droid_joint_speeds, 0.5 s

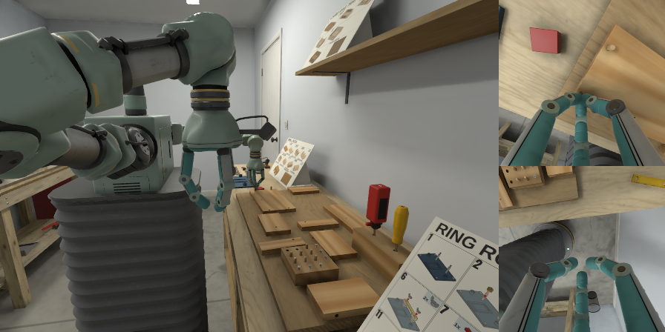R joints 23 102 10 129 -111 137 -63, 252 -418 314, 0 0 -100, -59 -81 0, 16, tips 0 -16 147, 14 8 146, -14 8 146. L joints 88 65 -98 98 -121 96 -23, 472 406 73, 1 0 -100, 88 -47 1, 0, tips 0 7 147, 7 -3 147, -5 -4 147. Torso joints 404. Base. Camera 252 -808 462, 15 96 -22, 99 -15 -1

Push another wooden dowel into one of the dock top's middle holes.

[0.00, 0.00, 0.01, 0.00, 0.00, 0.00, 0.00, 0.89, 0.000, 0.000, 0.000, 0.000, 0.000, 0.000, 0.000, 0.000, 0.000, 0.08, 0.02, 0.01, 0.02, 0.00, 0.10, -0.05, 1.00, 0.000, -0.010, -0.005, -0.010, 0.006, -0.009, 0.009, 0.007, -0.007, 0.000, 0.000, 0.000, 0.000]
